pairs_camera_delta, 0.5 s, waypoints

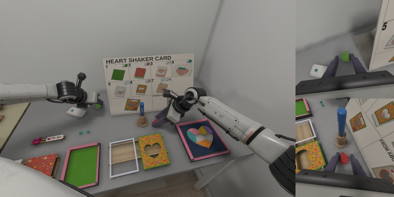R 45 114 654, -50 48 72, 35 -65 67, 46. L -288 25 712, 1 19 98, 100 2 -2, 50. Base. Head 22 44. Camera 553, 0 -72 -69

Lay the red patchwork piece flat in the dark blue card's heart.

R: position x=-1 y=+1 z=+2 rotation rx=+0.1 ry=+0.1 rz=+0.0 grip=-15 | L: position x=+0 y=+0 z=+0 | base forward=+0 left=+0 turn_left=+0.0
